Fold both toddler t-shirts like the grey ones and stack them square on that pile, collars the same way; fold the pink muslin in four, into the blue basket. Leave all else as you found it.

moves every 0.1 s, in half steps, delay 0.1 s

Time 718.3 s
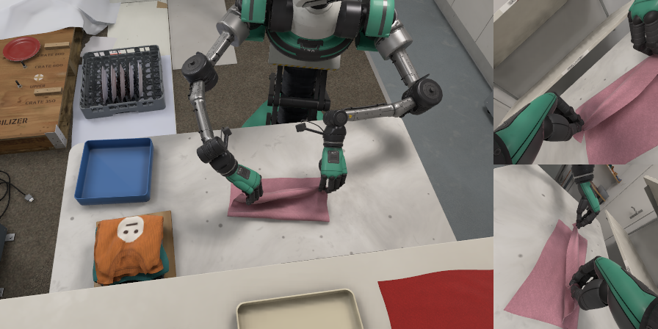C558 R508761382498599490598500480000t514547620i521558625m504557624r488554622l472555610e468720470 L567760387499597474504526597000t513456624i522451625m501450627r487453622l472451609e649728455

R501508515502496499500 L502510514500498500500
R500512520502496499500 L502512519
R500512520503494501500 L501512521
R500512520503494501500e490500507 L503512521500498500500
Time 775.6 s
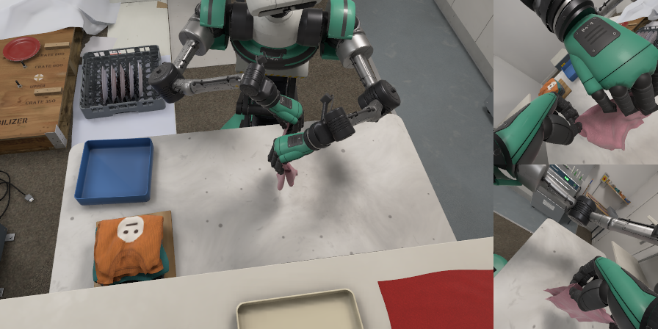C558 R535720416500600500600500494000t515543622i520558625m504557624r488553622l472555610e447710450 L532718385498600500600502494000t516455622i519440626m504443625r487447622l472445609e605710435

hold
hold
hold
hold
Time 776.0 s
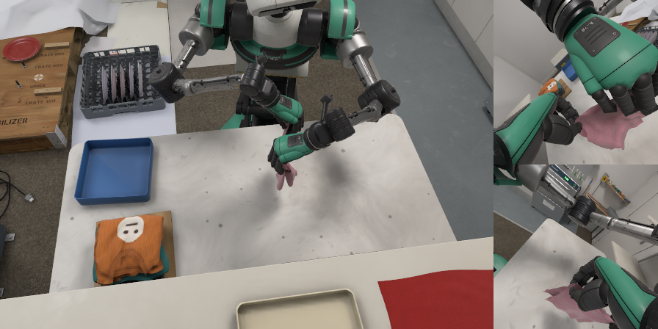C558 R535720416500600500600500494000t515543622i520558625m504557624r488553622l472555610e447710450 L532718385498600500600502494000t516455622i519440626m504443625r487447622l472445609e605711435

hold
hold
hold
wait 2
L501498502
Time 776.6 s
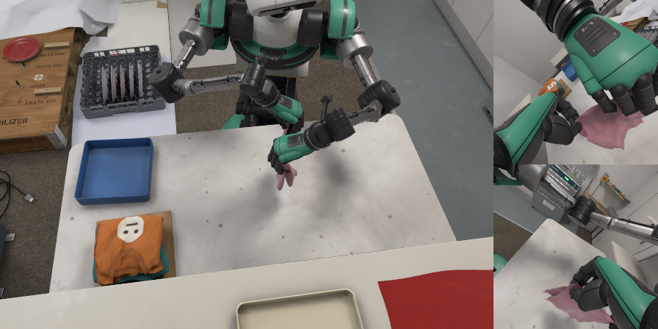C558 R535720416500600500600500494000t515543622i520558625m504557624r488553622l472555610e447710450 L532718385498600500600502494000t516455622i519440626m504443625r487447622l472445609e605711435

L501498506
hold
L501500502
hold
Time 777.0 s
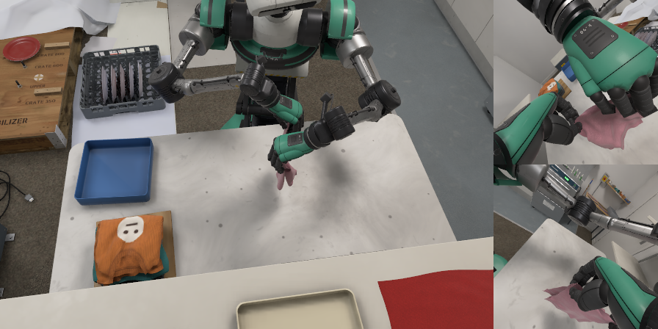C558 R535720416500600500600500494000t515543622i520558625m504557624r488553622l472555610e447710450 L532718386498600500600502494000t516455622i519440626m504443625r487447622l472445609e605711435

hold
hold
hold
B500498500
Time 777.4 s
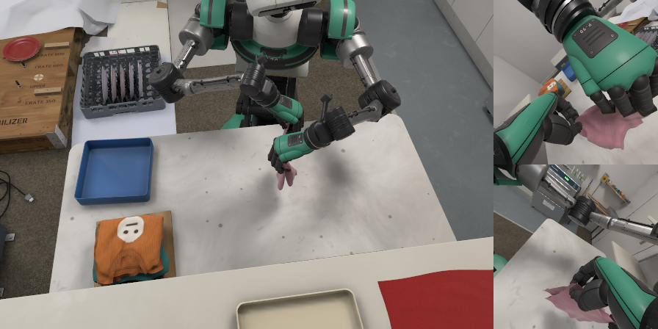C558 R535720416500600500600500494000t515543622i520558625m504557624r488553622l472555610e447710450 L532718386498600500600502494000t516455622i519440626m504443625r487447622l472445609e605711435

B500493502
B499486504
B499479505
B498472506
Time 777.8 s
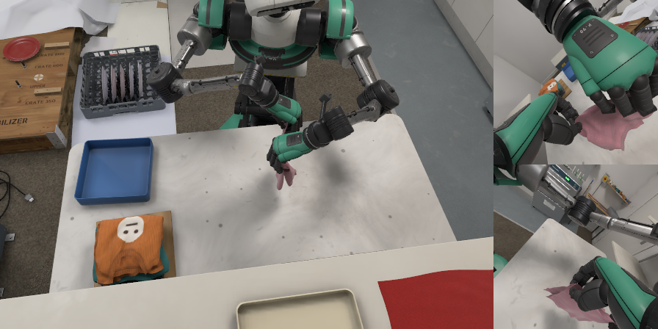C558 R534720416500600500600500495000t515543622i520558625m504557624r488553622l472555610e444710450 L530718386498600500600502494000t516455622i519440626m504443625r487448622l472445609e603711436

B498465508
B498458510
B498453511
B497448512
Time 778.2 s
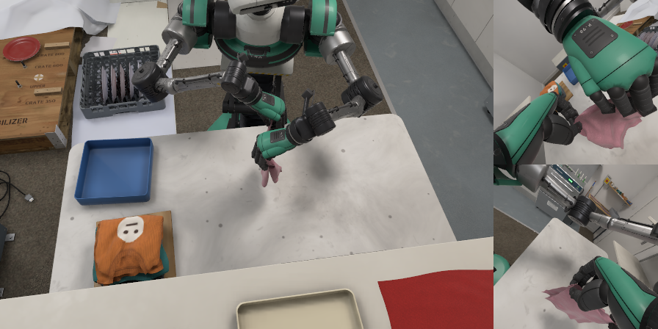C558 R522719419500600500600500497000t515543622i520558625m504557624r488553622l472555610e432710450 L519718389498600500600502497000t516455622i519440626m504443625r487447622l472445609e590711440

B497443514
R499498503 B497438515
B497436515
B497434516
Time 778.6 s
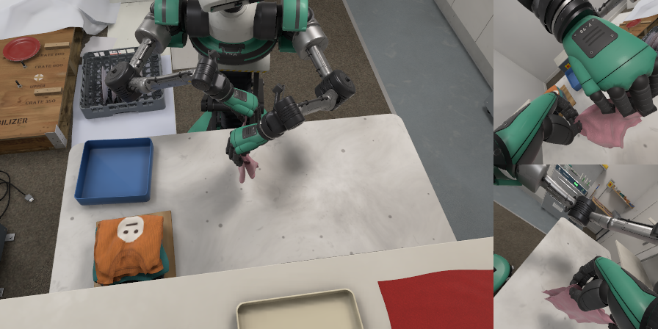C558 R502719422500600500600500501000t515543622i520558625m504557624r488553622l472555610e411710450 L501718392498600500600502501000t516455622i519440626m504443625r487447622l472445609e570711446

B497432516
B497431516
B496431516
B496430516
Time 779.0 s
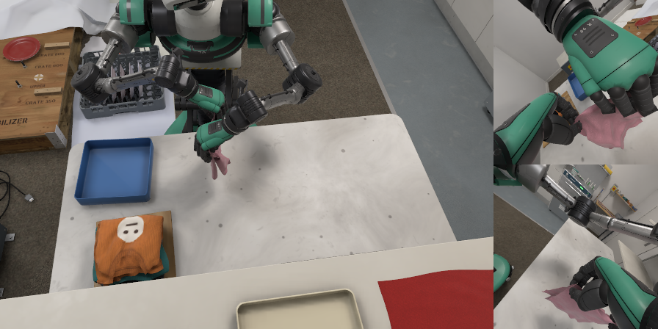C558 R479719425500600500600500506000t515543622i520558625m504557624r488553622l472555610e386710448 L479718395498600500600502506000t516455622i519440626m504443625r487447622l472445609e545711452

B497433516
B498436514
B497440514
B497445514
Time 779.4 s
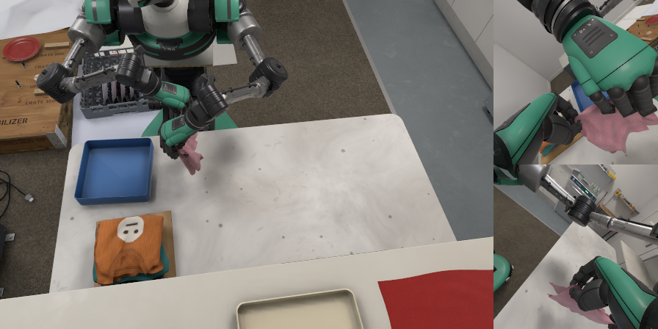C558 R454719427501600500599499510000t515543622i520558625m504557624r488553622l472555610e360711446 L455718397499600500599501510000t516455622i519440626m504443625r487448622l472445609e518710456

B497450513
B497455511
B498460509
B500464510
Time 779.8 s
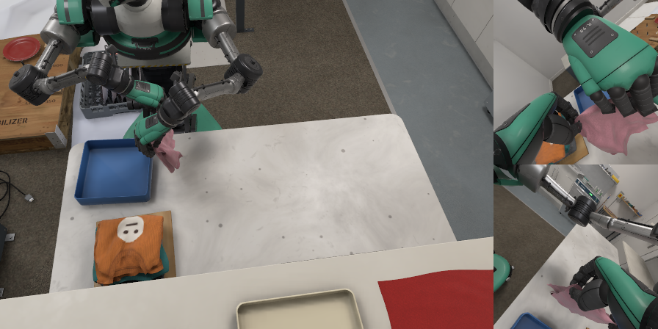C558 R436719428500600500599500514000t516544622i520558625m504557624r488553622l472555610e341711444 L439718397498600500599502514000t516455622i519440626m504443625r487448622l472445609e500710459

B499472507
B498480504
B498488502
hold
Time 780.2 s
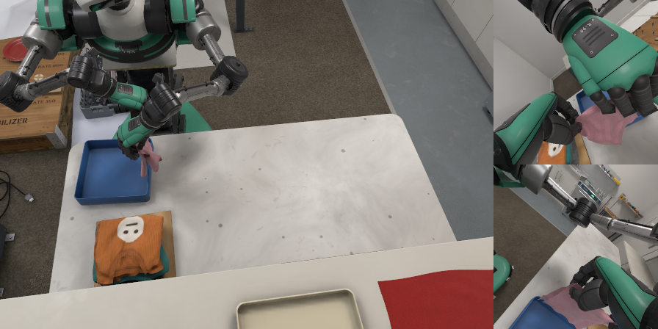C558 R426719427500600500599500516000t516544622i520558625m504557624r488553622l472555610e330711441 L429718397498600499599502516000t516455622i519440626m504443625r487448622l472445609e490710461

hold
hold
hold
hold
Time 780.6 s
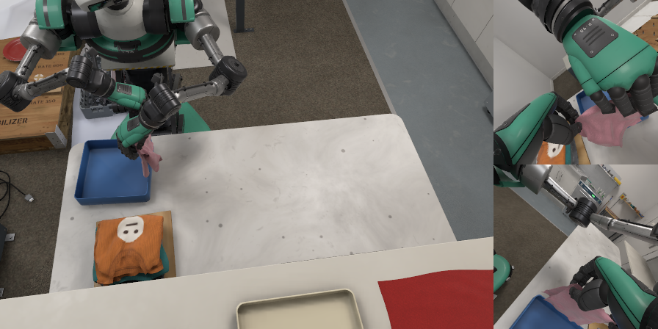C558 R426720427500600500599500517000t516544622i520558625m504557624r488553622l472555610e329711441 L430718397498600500599502516000t516455622i519440626m504443625r487448622l472445609e489711461

hold
hold
hold
hold
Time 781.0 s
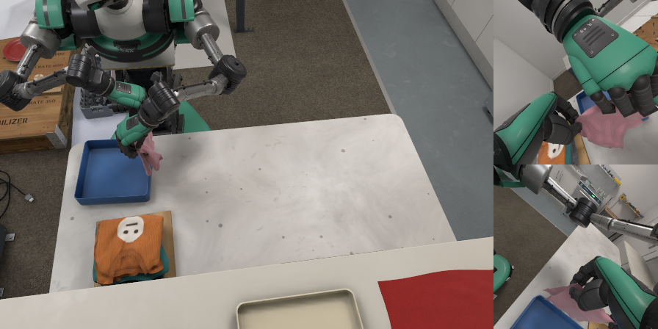C558 R426719427500600500599500517000t516544622i520558625m504557624r488553622l472555610e329711441 L429718397498600500599502516000t516455622i519440626m504443625r487448622l472445609e489711461

hold
hold
hold
hold
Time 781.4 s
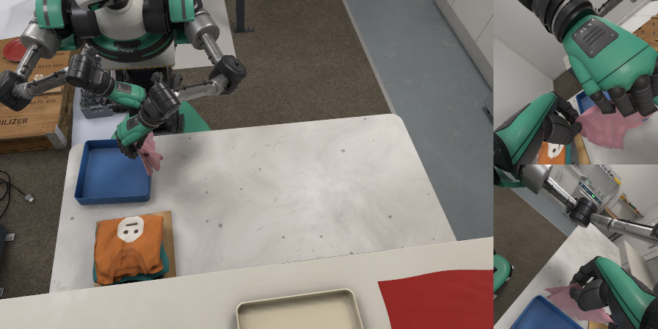C558 R426719427500600500599500517000t516544622i520558625m504557624r488553622l472555610e329711441 L429718397498600500599502516000t516455622i519440626m504443625r487448622l472445609e489711461

hold
hold
hold
hold
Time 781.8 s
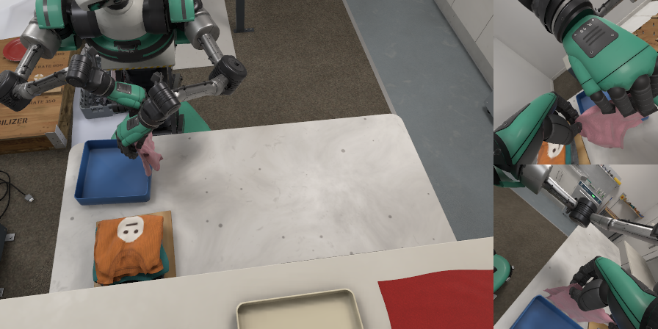C558 R426719427500600500599500517000t516544622i520558625m504557624r488553622l472555610e329711441 L429718397498600500599502516000t516455622i519440626m504443625r487448622l472445609e489711461

hold
hold
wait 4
R502506504 L504506503
R508510503 L508510503
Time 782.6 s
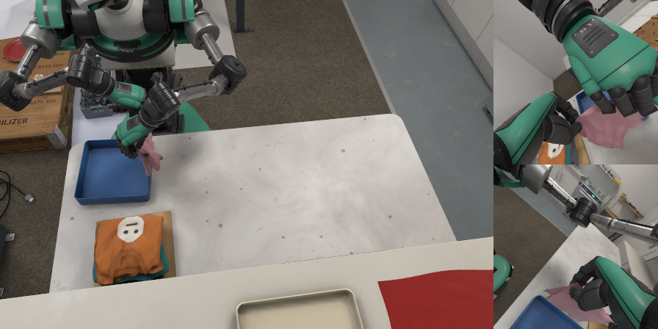C558 R426719427500600500599500517000t516544622i520558625m504557624r488553622l472555610e329711441 L429718397498600500599502516000t516455622i519440626m504443625r487448622l472445609e489711461

R516516501499502498500 L514516502499502498500
R519522502 L519522502
R517526503499502498500 L519528502500502496500
R514528502499502498500 L512528503500502496500
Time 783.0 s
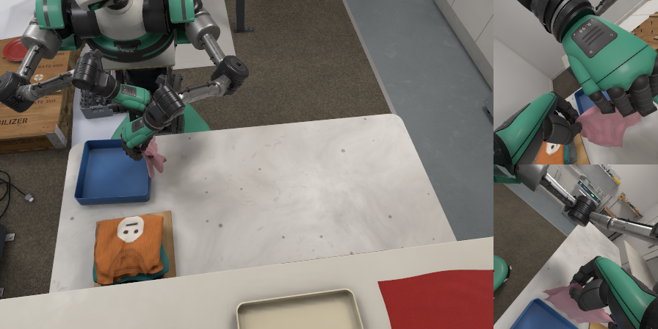C558 R429722427501600500599499516000t516544622i520558625m504557624r488553622l472555610e331712441 L433721397499600499599501515000t516455622i519440626m504443625r487448622l472445609e491712463

R505532502497502499500 L504530503498502496500
R499532503499502498500 L496532502498502496500
R489532501498502496500 L487534502498500496500
R480534500 L479534501
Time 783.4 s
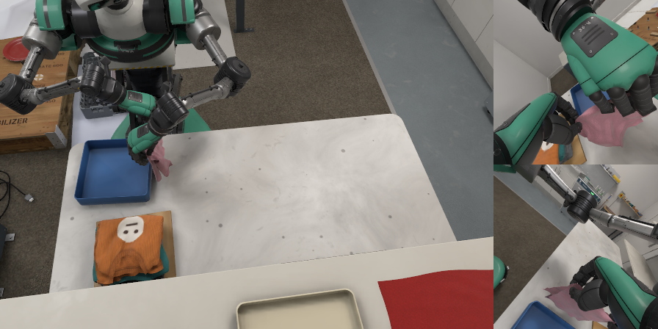C558 R432729427501600499599499514000t516544622i520558625m504557624r488553622l472555610e331715441 L435728397502600499599499514000t516455622i519440626m504443625r487448622l472445609e492715464

R473534499 L474532501498500496500
R471530500499500498500 L471528500
R471526500498500496500 L471526500496500497500
R471522500497500495500 L471522500496500497500
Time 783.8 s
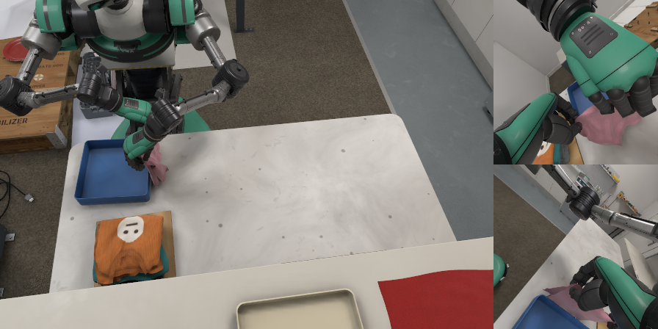C558 R427736427503600498599497514000t516544622i520558625m504557624r488553622l472555610e326720444 L430734397504600498599497514000t516455622i519440626m504443625r487448622l472445609e490718464

R469520499 L467518500496500495500
R466518498498500496500 L464516499496500495500
R462516500497500495500 L462516500496500495500
R462516498 L462516500496502495500
